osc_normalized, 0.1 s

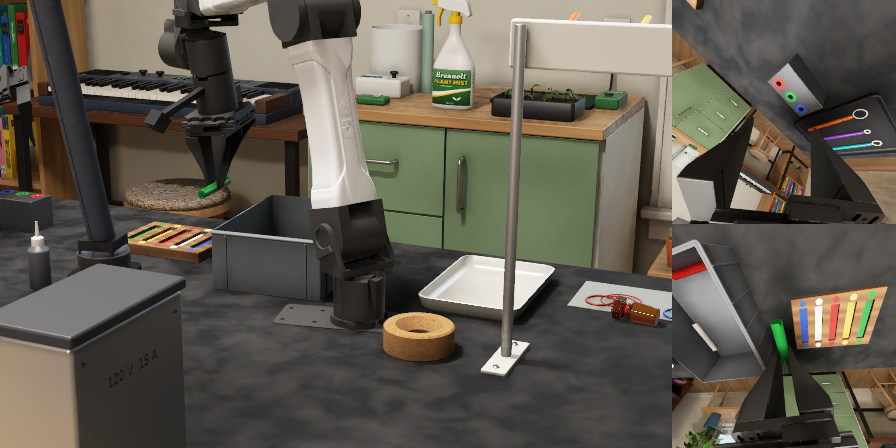R 254 -51 113, 12 -11 -99, 16 98 -9, 12. L 334 311 127, 43 -12 -89, -36 88 -29, 75. Camera -1181 -570 480, 94 22 -27, 23 -97 0

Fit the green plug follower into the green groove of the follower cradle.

[0.052, 0.115, -0.039, 0.020, -0.014, -0.007, 0.77, 0.000, 0.000, 0.000, 0.000, 0.000, 0.000, -1.00]
